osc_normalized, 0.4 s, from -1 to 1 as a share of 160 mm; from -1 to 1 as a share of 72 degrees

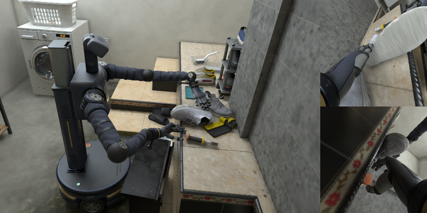R 569 -240 696, 92 -38 -5, 38 92 0, 58, tips 15 11 124, 24 83 125, 6 83 125, -10 40 66, -22 39 59. L 720 36 712, 6 -19 -98, -32 93 -20, 29, tips 54 -105 74, 27 -143 97, 4 -153 102, -18 -145 97, -40 -123 85. Base. Camera 270 -1307 1564, 12 84 -53, 99 -11 6

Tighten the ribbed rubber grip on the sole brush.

[0.028, -0.018, 0.005, 0.000, 0.000, -0.007, -0.20, 0.000, 0.000, 0.000, 0.000, 0.000, 0.000, 0.000, 0.000, 0.000, 0.000, 0.000, 0.000, 0.000, 0.000, 0.000, 0.000, 0.000, 0.000, 0.000, 0.000, 0.000, 0.41, 0.032, 0.011, 0.001, 0.000, 0.000, 0.000, 0.000, 0.000, 0.000, 0.000, 0.000, 0.000, 0.000, 0.000, 0.000, 0.000, 0.000, 0.000]
